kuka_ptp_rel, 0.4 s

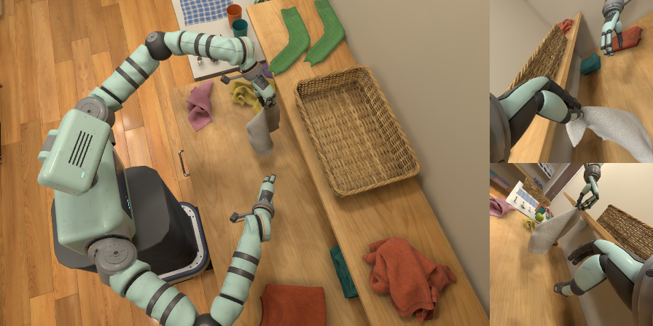R joints 79 74 -69 110 105 -32 3, 531 -121 1049, 20 31 -93, 53 77 37, 50, tips 13 8 104, 18 70 105, 4 71 105. L joints 95 57 -63 77 129 -73 3, 604 122 1149, 7 -11 -99, -54 83 -13, 0, tips 13 -27 105, 18 -40 105, 4 -39 105. Torso joints 248. Base. Camera 399 -444 2130, 8 37 -93, 96 -28 -4

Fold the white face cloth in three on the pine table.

R: PTP_REL {A1 -0.58, A2 -0.12, A3 0.63, A4 -0.83, A5 2.64, A6 -1.12, A7 -2.89}
R: GRIP(50.3)
L: PTP_REL {A1 -1.17, A2 -4.91, A3 2.60, A4 -8.70, A5 7.95, A6 -8.76, A7 -11.66}
L: GRIP(0.0)
